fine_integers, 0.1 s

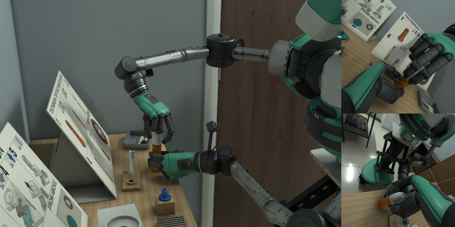R 512 -202 113, 4 1 -100, -84 55 -3, 40, tips 15 19 124, 24 74 125, 6 74 125, -10 40 66, -21 39 59. L 513 -197 55, 50 -84 -21, -86 -52 1, 20, tips 13 -27 124, 22 -62 125, 4 -62 125, -10 -43 56, -22 -42 51. Base. Camera 536 848 562, -6 -94 -34, -100 6 -1
51206,-20193,11250,-14784,27273,-239,4007,1490,1927,12429,2420,7435,12529,640,7434,12536,-973,4013,6573,-2118,3926,5919,51335,-19656,5528,17889,-10025,14421,1997,1310,-2724,12372,2202,-6201,12509,426,-6241,12533,-994,-4308,5618,-2186,-4188,5051,0,0,0

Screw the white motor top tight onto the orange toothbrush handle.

51235,-20307,11209,-15821,26833,-294,3979,1485,1863,12428,2420,7439,12526,638,7376,12502,-981,4057,6527,-2074,3883,5890,51368,-19692,5271,17898,-10067,14424,538,1334,-6546,10583,2020,-4062,11578,467,-4249,11628,-1004,-4330,5612,-2152,-4189,5043,-5,-11,0
